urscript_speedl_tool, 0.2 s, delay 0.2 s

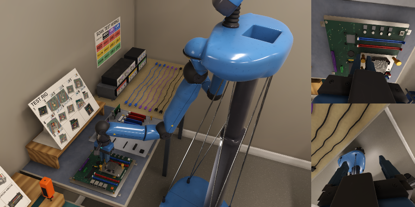R 324 1082 1772, 0 100 0, 77 0 64, 94. L -221 1113 1030, 0 100 0, 91 0 -42, 18. Base. Camera 1178, 3 58 82, 100 -5 0

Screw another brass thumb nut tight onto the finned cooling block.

speedl(in_tool([0.000, 0.000, 0.000, 0.00, 0.00, 0.00]), a=5) # right
rq_move(0) # right
speedl(in_tool([-0.002, 0.004, -0.003, 0.01, 0.00, -2.24]), a=5) # left
rq_move(206) # left
set_base([0.000, 0.000, 0.00])
